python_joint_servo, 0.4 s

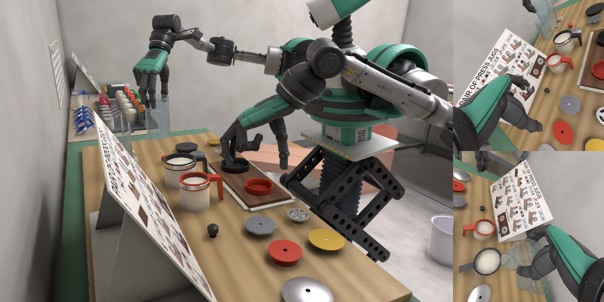R joints 105 30 -78 73 95 -70 -5, 619 -55 271, 0 0 -100, 66 75 0, 59, tips 15 9 125, 24 83 126, 7 84 125, -10 43 56, -22 42 50. L joints 65 72 -36 101 94 -78 -16, 512 321 225, 0 0 -100, -76 65 0, 89, tips 15 5 124, 24 -99 125, 6 -99 125, -10 -40 66, -22 -39 60. Torso joints 233. Base. Camera 799 831 466, -38 -85 -36, -92 40 1
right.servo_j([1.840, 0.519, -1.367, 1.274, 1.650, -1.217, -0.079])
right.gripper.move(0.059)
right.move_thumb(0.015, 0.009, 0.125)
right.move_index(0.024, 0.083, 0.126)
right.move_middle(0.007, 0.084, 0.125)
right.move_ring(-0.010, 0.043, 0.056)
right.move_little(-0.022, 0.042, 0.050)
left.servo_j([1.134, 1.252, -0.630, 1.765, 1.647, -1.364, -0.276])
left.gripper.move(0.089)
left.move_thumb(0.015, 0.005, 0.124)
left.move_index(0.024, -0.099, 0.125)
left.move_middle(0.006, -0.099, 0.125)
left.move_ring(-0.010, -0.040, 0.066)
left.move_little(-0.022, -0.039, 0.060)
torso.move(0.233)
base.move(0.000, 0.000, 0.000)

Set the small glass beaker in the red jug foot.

right.servo_j([1.818, 0.612, -1.323, 1.596, 1.768, -1.244, -0.147])
right.gripper.move(0.044)
right.move_thumb(0.018, 0.054, 0.113)
right.move_index(0.022, 0.059, 0.122)
right.move_middle(0.006, 0.061, 0.119)
right.move_ring(-0.010, 0.042, 0.056)
right.move_little(-0.021, 0.041, 0.051)
left.move_ring(-0.010, -0.041, 0.066)
left.move_little(-0.021, -0.039, 0.059)
